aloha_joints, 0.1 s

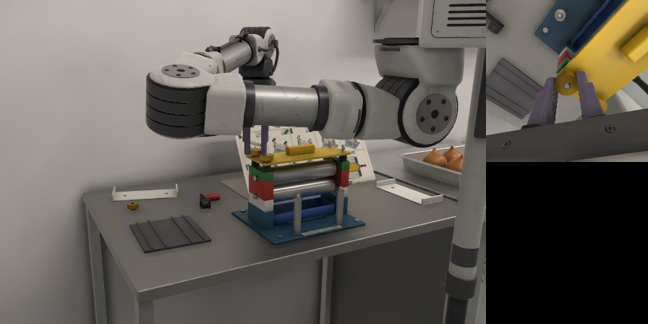R joints -35 92 74 131 -102 -101 164, 546 -174 173, 0 0 -100, -99 -16 0, 25. Torso joints 687. Base. Camera 266 776 400, 30 -92 -25, -95 -31 0
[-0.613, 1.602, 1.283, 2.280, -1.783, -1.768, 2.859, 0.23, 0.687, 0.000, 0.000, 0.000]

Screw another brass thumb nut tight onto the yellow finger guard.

[-0.617, 1.618, 1.289, 2.278, -1.791, -1.753, 2.724, 0.34, 0.687, 0.000, 0.000, 0.000]
